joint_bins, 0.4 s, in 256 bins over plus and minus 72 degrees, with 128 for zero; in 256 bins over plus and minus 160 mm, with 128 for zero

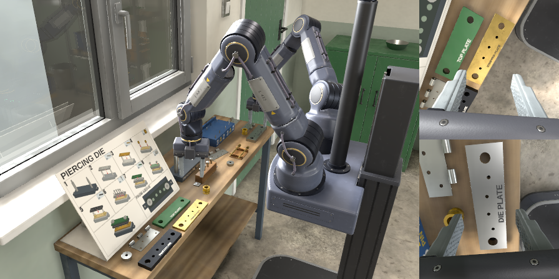R joints 42 41 9 97 -39 36 -95, 410 -448 67, 0 0 -100, -100 0 0, 64. L joints -1 26 -5 117 -29 39 -49, 396 236 171, 0 0 -100, -93 -37 0, 55. Torso joints 540. Base. Camera -135 1178 862, 39 -79 -46, -89 -45 1

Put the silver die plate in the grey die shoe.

128 128 128 128 128 129 127 149 137 147 125 129 112 107 111 128 128 128 128 128
